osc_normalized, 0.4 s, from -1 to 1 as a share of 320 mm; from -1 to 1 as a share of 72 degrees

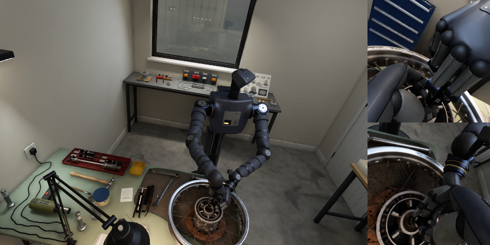R 641 -234 217, 16 -20 -97, -59 77 -26, 14, tips 15 32 123, 23 61 125, 6 62 124, -10 40 65, -21 39 59. L 640 -225 171, 15 -91 -40, -98 -17 3, 17, tips 15 -31 123, 23 -64 125, 5 -63 124, -10 -42 56, -22 -41 51. Base. Camera 1316 -570 1157, -83 16 -54, 12 99 11

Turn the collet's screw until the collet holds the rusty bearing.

[0.000, 0.000, 0.000, 0.000, 0.000, 0.000, 1.00, 0.004, 0.035, -0.020, -0.004, -0.026, -0.010, 0.000, -0.021, -0.011, 0.000, 0.000, -0.008, 0.002, 0.002, -0.009, 0.000, 0.000, 0.000, 0.000, 0.000, 0.000, 0.94, 0.000, 0.000, 0.000, 0.000, 0.000, 0.000, 0.000, 0.000, 0.000, 0.000, 0.000, 0.000, 0.000, 0.000, 0.000, 0.000, 0.000, 0.000]
